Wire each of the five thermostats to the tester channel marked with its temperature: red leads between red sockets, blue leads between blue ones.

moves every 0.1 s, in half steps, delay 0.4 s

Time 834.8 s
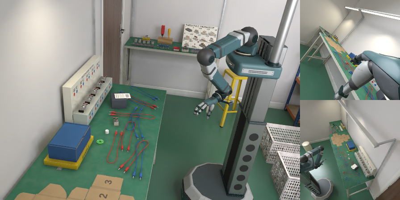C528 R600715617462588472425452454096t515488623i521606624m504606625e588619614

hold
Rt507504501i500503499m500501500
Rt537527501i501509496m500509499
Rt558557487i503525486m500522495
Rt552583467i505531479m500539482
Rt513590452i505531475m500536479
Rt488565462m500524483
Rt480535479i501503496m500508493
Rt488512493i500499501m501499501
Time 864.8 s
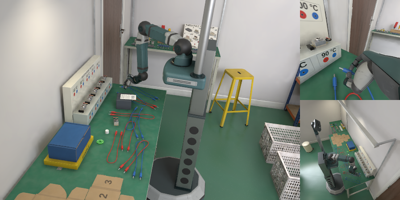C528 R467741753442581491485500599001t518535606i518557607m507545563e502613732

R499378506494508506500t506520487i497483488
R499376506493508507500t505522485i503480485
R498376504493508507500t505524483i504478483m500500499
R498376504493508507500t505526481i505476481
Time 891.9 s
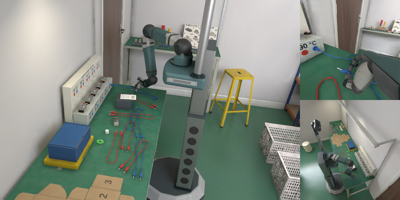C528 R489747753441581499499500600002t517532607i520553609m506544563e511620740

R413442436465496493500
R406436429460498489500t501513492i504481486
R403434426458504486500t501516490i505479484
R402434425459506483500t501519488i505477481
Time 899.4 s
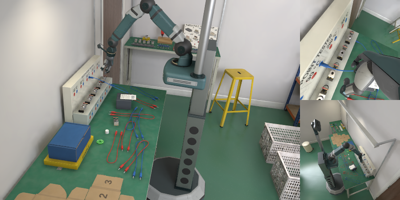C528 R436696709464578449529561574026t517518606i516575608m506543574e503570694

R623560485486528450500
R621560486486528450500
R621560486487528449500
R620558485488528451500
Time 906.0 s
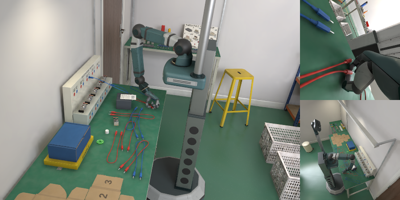C528 R526755696496594465599499486008t517529605i519559606m506543568e493618720

R500476500t500501500
R500466500i500498500
R502466499m500500501
R500476500t500502500i500498500
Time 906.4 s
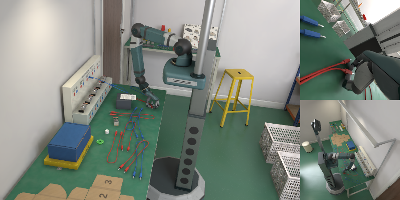C528 R526755697495597477597500477006t517530605i518558607m506544565e491615717

hold
Ri500497499
hold
Rt500502499
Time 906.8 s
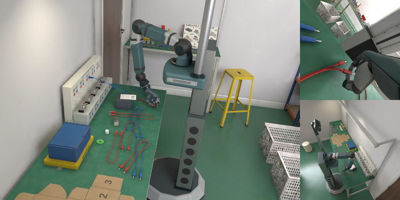C528 R526748697495597477597500477005t517531606i519557607m506544566e492609717

Ri501497499
hold
hold
hold
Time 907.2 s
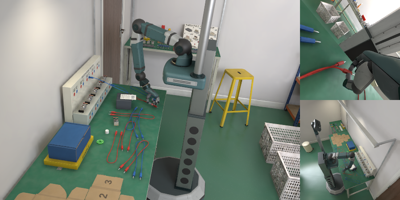C528 R526748697495597476597500477003t517532606i519556607m506544566e492608717

R500514500
R500530500
R500538500
R500534500
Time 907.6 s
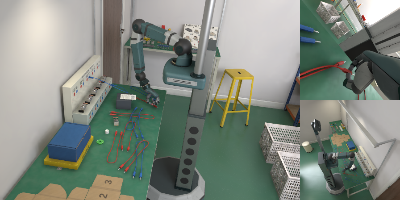C528 R526748697495597476597500477002t518533606i519557608m506544566e492608717

R500522500
hold
Ri500496498
Ri500495498m500500499
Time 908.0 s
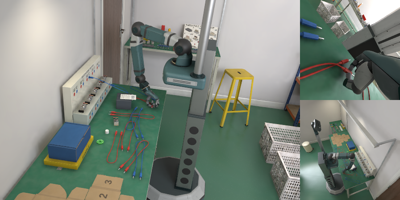C528 R526754697495597476597500477002t517533606i519556608m506544566e491613717

Ri500496498
Ri500499499
Rt500499500i500501500m500500501
Rt500496500i500503500m500500501
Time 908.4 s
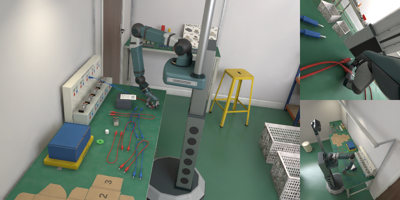C528 R526755697495597476597500477002t517534605i519556607m506544566e491616717

Rt500495502i500504500
Rt500496501
Rt500498500i500504501
Rt500500499
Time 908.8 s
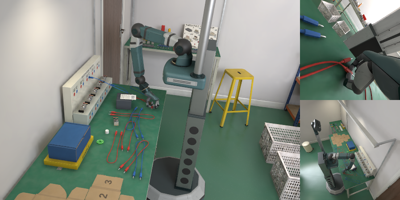C528 R526755697495597477597500477002t517533605i519557607m506544566e491616717

R502502503t500502499i500503502
R501502516500508500500t500502500i500503502
R502502529500516500500
R501502525i500503502
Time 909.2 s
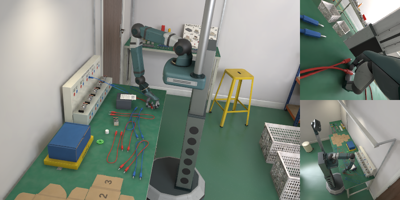C528 R526755697495597476597500477008t517529605i519560606m506544566e491616717

R501502513i500502502
hold
R498502501501500502500i500501502
hold
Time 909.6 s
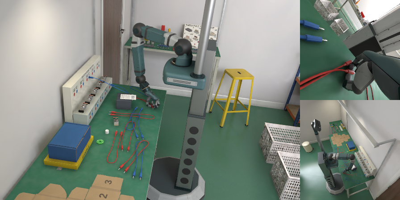C528 R526755700494597477596499471007t517531605i519562607m506544566e493616721

hold
Rt501504501i499496501m500499508
hold
Rt501503501i500495500
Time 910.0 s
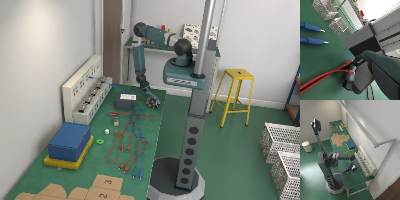C528 R526755701493597477595500470008t517531605i519562607m506544566e495616723

Rt501503498i501496498m500500501
Rt501509495i502491495m500500497
Rt501514492i502488492
Rm500500497
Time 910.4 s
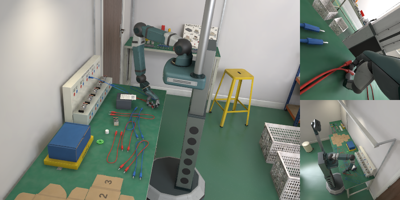C528 R526755701493597477595500470004t517533607i518560608m506543573e495615723

R501496502t501513494i502487493m500500497
R500490500i503487493m500500497
R500480500t501510496i502488494m500500497
R500474500t501506498i497493496m500500497
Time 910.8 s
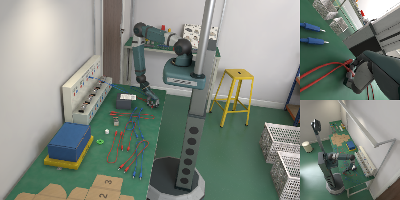C528 R526755701493597477595500470000t518536604i518558606m507543571e494616723

R501470502t502503499i500495497m500500497
R501472502m500500497
R500482500m500500497
Rm500501498
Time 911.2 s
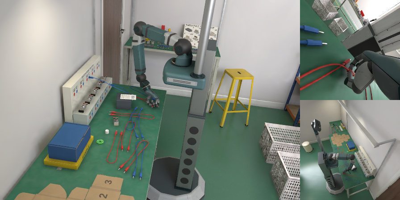C528 R526753701493597477595500470000t517537605i521558607m507543568e495614722

hold
hold
R488514503500498500500
R476530503500494500500
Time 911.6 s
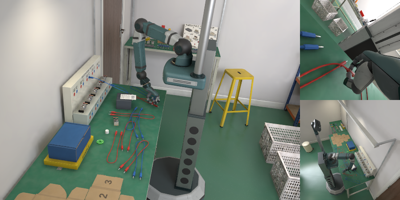C528 R526748701492597477595500470000t518535605i519558607m507543564e496608722

R469538503500492500500
R472534503500492500500
R483520503
R494508501
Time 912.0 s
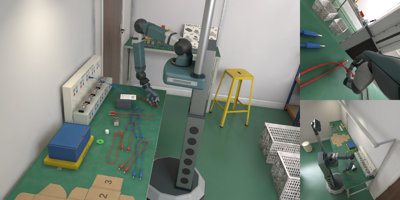C528 R524750701493597477596500471001t518535605i519558607m507544563e495609722

Rt500506497m500501499
Rt500507497i500493497
Rt501509496i501491496
Rt501510495i501490495
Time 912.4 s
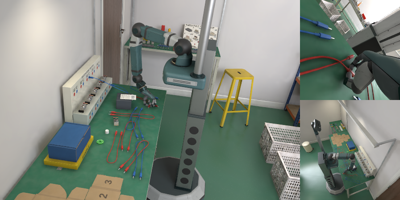C528 R520755702494597476597500475001t518535605i519558607m507544563e492615719

R501502502492494503500t501509496i502491496
R499500503479482504500
R500500504465472505500t500507497i501493497
R500502504454466505500t500506498i501494497
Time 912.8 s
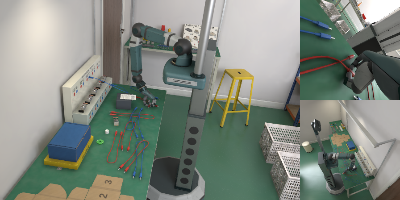C528 R520755702494597477597500475001t518536605i519558607m507545563e492615719

R502502503447466505500t500505498
R501502502443468503500t500504498i501495498
R499502503445474499500
R499502503454482498500
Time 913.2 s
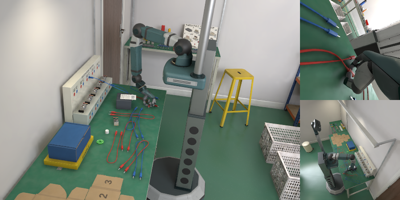C528 R520755701496592460599499489000t518536605i519558607m507545563e493617721

R501500502468490498500
R502498499t501504499i501496498
R502490499496498500500
R500480500t500502500i500497499
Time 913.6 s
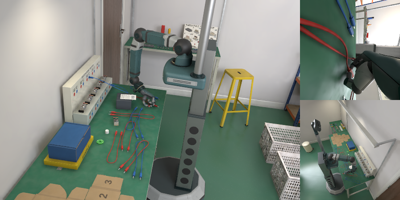C528 R520754701508570429600499510001t517536605i519558607m507545563e496625725

R500470500t499500500i500499499m500500501
R500464500m500499502
R500472500t500501499m500499503
R500486500t500502499i500497499m500499503
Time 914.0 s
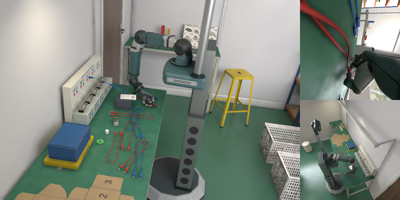C528 R520752700510563423599500513001t518535605i519558607m507545563e497629727

hold
hold
R500496500
R500480500498500501500t501505498i501495498m500500501
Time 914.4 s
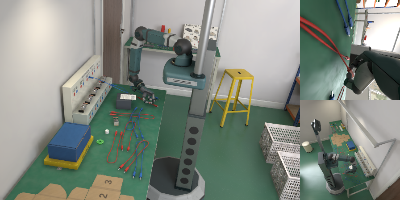C528 R520747700510563423599500513002t517535606i519558607m507544565e497623727

R501462502494498506500t502510496i502491496
R499446506489492516500t502513494i503488494m500500499
R496436512483488529500t502514493i503487493m500501498
R488428522478482540500t502516491i501485490m500500497
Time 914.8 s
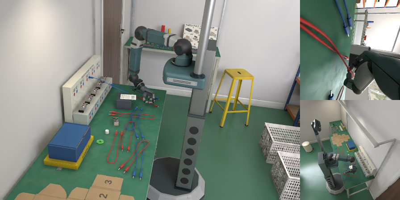C528 R520746700510563423599500513001t517535606i518558607m507544566e497622727

R484426531472476546500t504518490i499484489m500501498
R480426536471470551500t504520487i505481486m500501498
R479426539473464555500t504522485i505479484
R478428537474458554500t505524483i506477481m500500499
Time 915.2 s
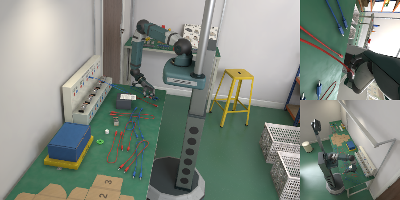C528 R520734702506557418597516519000t516537605i521557608m507544565e499611728

R479430534476454552500
R480434532478452551500
R480438529478448549500t504522485i505478483
R479440527482446547500t504518488i505481486m500500499
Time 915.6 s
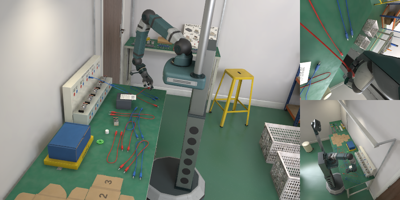C528 R516718709507543410578554532000t516537605i519557608m507545563e507594729

R479440527483444546500t503515491i503484489m500501498
R481440526484442543500t503511494i503487492
R481442523486440542500t502510495i502488493
R481444523488438541500m500500501
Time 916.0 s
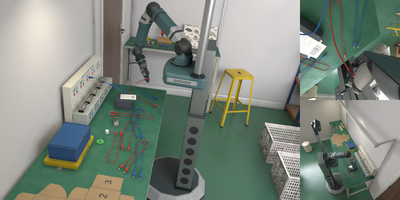C528 R512705715526535410540581542000t516538605i519557607m507545563e514581726

R482444520488438538500
R484442519489438535500
R484442519491436534500
R484444519492434533500t505510495i494491493m500499501
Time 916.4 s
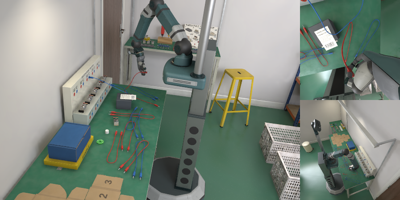C528 R508693721550538422495591541000t517537605i522557608m507546561e518571720

R486444518494434532500
R486444518495432529500
R488442519496432528500
R488442519497432525500
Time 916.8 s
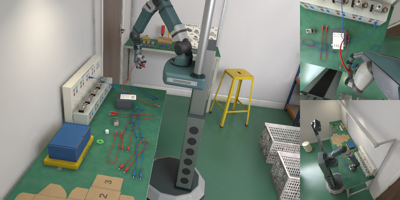C528 R506682726569549447457587524000t515537605i527555607m507546562e523562713

R488440519499432524500t506511495i495490493
R487440517500430523500
R489440516502430522500
R492438517504428521500i502489493
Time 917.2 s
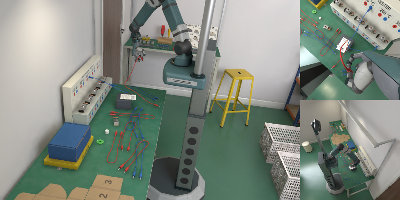C528 R503670731575563481435576495000t516537605i527555607m507545563e529555705

R492434517505430520500
R493430516507430519500
R496428512511430517500
R499424510512428516500
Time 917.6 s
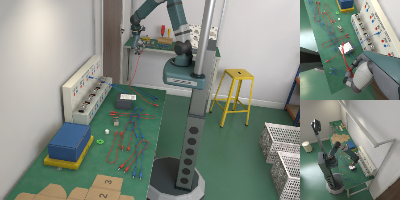C528 R500660735566574512433566466000t520536605i518557608m507545563e537548696

R500424507513432513500
R500450504509456506500
hold
R498500504500498500500
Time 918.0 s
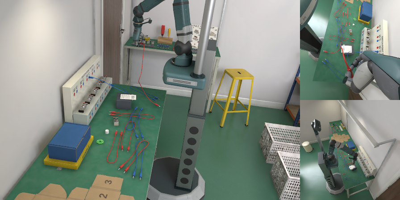C528 R498644740537580548451560437000t520536605i518557608m507545563e548543687

Rt500511494
hold
hold
R502476499504484502500
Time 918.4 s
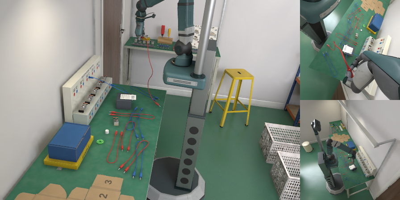C528 R497636741519579559466562429000t520536605i518557608m507545563e556542680

R503438501511456507500
R507408500514444508500
R508398497513452506500
R504406500509470504500t500512494i503487492
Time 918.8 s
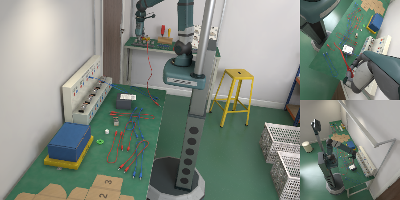C528 R497636741519578559466562429000t520536605i519557608m507545563e556542680

R499422503t500515492i503485490
R500448504t501518490i504483488
R502474503500500500500t502520488i505481486
Rt502522486i505479484
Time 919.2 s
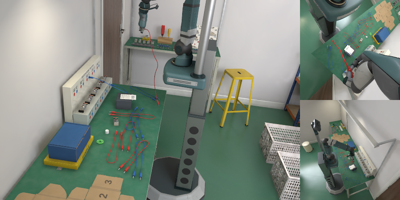C528 R497617741493573568488567427000t520536605i518557608m507545563e566541672

Rt503524483i506477481
R500502500t502521487i505480485m500500499
Rt501517490i504483488m500501498
Rt501513493i503486491
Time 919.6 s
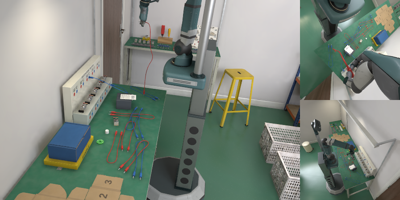C528 R497608741491572569490568427000t519537605i519557607m507545563e569541669

Rt500510495i502488493
R500502500
hold
Rm500499501
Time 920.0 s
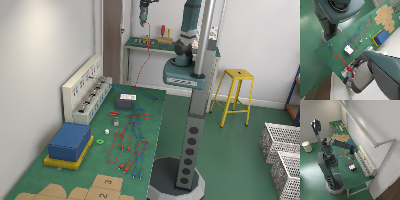C528 R497608741491572569490568427000t519537605i519557607m507545562e569541669

hold
Rt505510495
hold
hold
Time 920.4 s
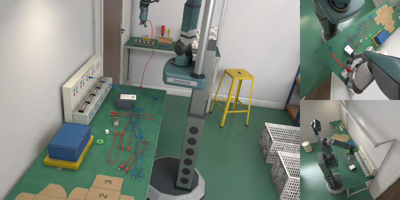C528 R497608741491572569490568427000t515537605i527555607m507546561e569541669

Rt505510495i494489492m500500501
hold
hold
hold
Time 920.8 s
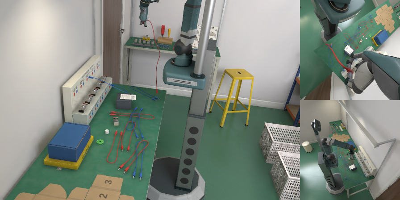C528 R497608741491572569490568427000t516537605i527555607m507545562e569541669

Ri500489492
hold
hold
Ri502489493
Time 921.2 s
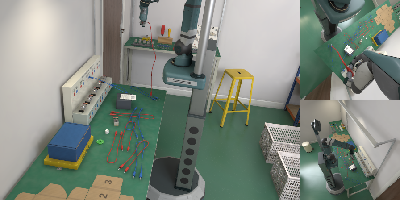C528 R497608741491572569490568427000t518536605i521557608m507545563e569541669

hold
hold
hold
hold
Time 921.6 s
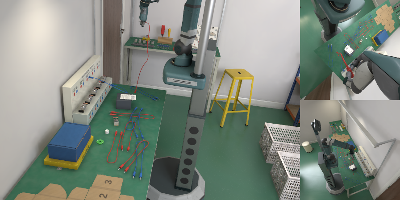C528 R497608741491572569490568427000t520536606i519557607m507545563e569541669

hold
hold
hold
hold
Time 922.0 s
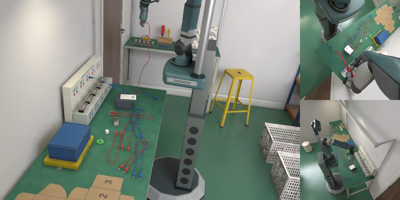C528 R497608741491572569490568427000t520536606i519557607m507545563e569541669

hold
hold
hold
hold
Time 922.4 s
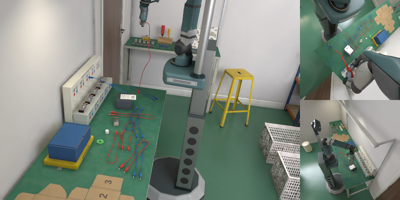C528 R497608741491572569490568427000t520536606i519557607m507545563e569541669

hold
hold
hold
hold
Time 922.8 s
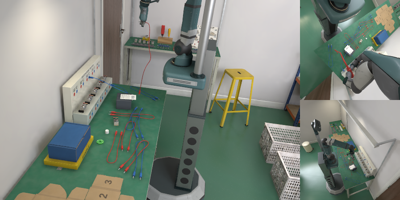C528 R497608741491572569490568427000t520536606i519557607m507545563e569541669

hold
Rt500512494
hold
hold
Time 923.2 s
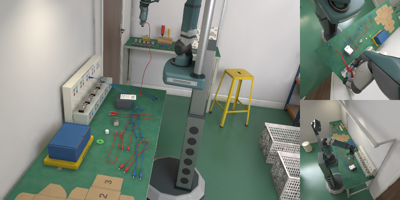C528 R497608741491572569490568427000t520536606i519557607m507545563e569541669

hold
hold
hold
hold
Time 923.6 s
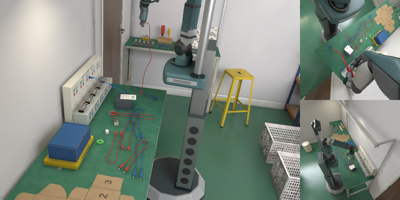C528 R497608741491572569490568427000t519536605i519557607m507545563e569541669

hold
hold
hold
hold
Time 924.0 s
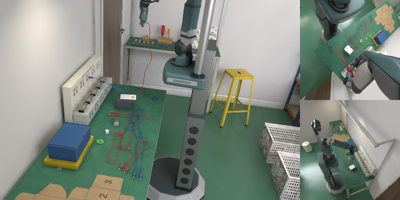C528 R497608741491572569490568427000t519536605i519557607m507545563e569541669

hold
hold
hold
hold
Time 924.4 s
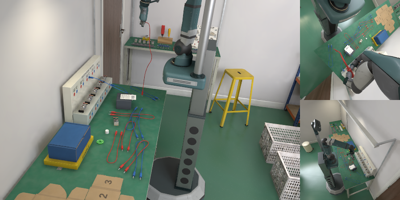C528 R497608741491572569490568427000t519536605i519557607m507545563e569541669

hold
hold
hold
hold
